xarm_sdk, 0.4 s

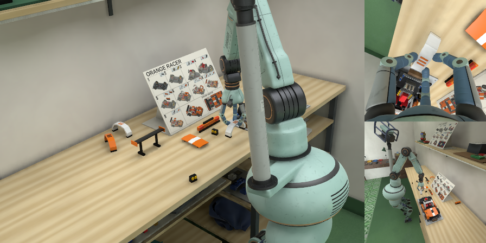R 290 -172 88, -7 0 -100, 100 0 -7, 35, tips 0 -26 147, 21 14 146, -21 13 146. Base. Camera -700 1140 928, 63 -63 -45, -73 -68 -5
arm.set_servo_cartesian([289.9, -171.8, 88.4, -175.8, 0.1, 90.1])
arm.set_gripper_position(207)
arm.move_thumb(0.0, -26.2, 146.6)
arm.move_index(20.8, 13.6, 145.6)
arm.move_middle(-20.8, 13.5, 145.8)
base.move(0.0, 0.0, 0.0)

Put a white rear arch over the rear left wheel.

arm.set_servo_cartesian([318.5, -226.8, 137.2, -175.7, 0.5, 90.1])
arm.set_gripper_position(118)
arm.move_thumb(0.0, -22.9, 145.1)
arm.move_index(18.5, 11.0, 144.7)
arm.move_middle(-19.3, 10.7, 144.9)
base.move(0.0, 0.1, 0.0)
